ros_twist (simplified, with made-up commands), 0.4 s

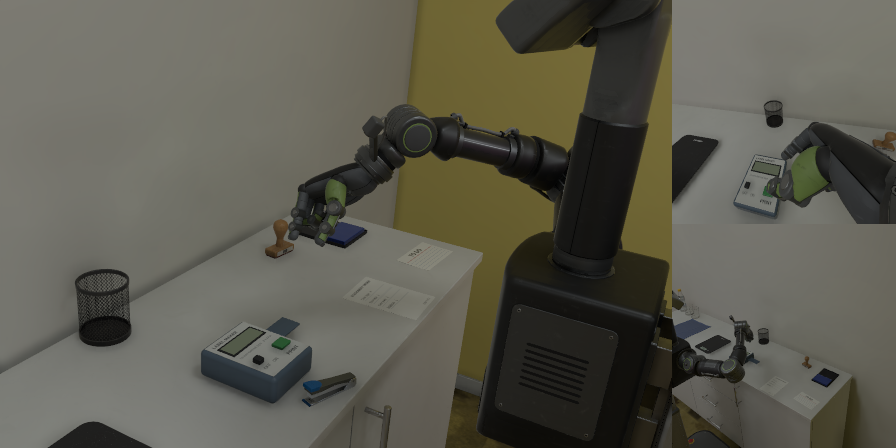R 441 -100 1020, -7 64 -76, 97 -13 -20, 21, tips 16 25 114, 18 75 113, 6 50 71, -12 46 64, -26 44 59. Camera -23 726 1425, 42 -83 -38, -88 -48 7

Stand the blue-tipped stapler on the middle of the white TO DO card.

twist: {linear: {x: 0.013, y: -0.047, z: -0.106}, angular: {x: -0.66, y: 0.07, z: -0.23}}
gripper: {position: 0.021}
thumb: {thumb_x: 0.000, thumb_y: 0.000, thumb_z: 0.000}
index: {index_x: 0.000, index_y: 0.000, index_z: 0.000}
middle: {middle_x: 0.000, middle_y: 0.000, middle_z: 0.000}
ring: {ring_x: 0.000, ring_y: 0.000, ring_z: 0.000}
little: {little_x: 0.000, little_y: 0.000, little_z: 0.000}
